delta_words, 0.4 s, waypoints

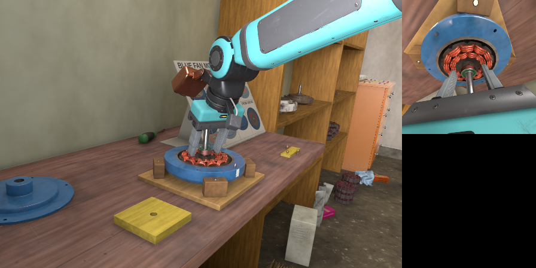R 25 220 697, -19 93 32, -87 0 -50, 58. Camera 297, 2 26 97, 100 -7 0

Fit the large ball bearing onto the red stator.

R right 7 up 15 near 19 tipnear 3 ccw 6 open 12
